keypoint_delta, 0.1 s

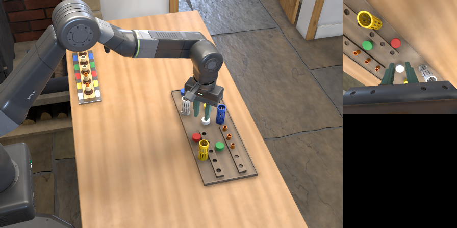R 101 961 957, -1 100 0, -89 -1 46, 25. Base. Camera 1040, 0 71 71, 100 0 0

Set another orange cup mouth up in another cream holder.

R544508476502500500502501500 B500500500
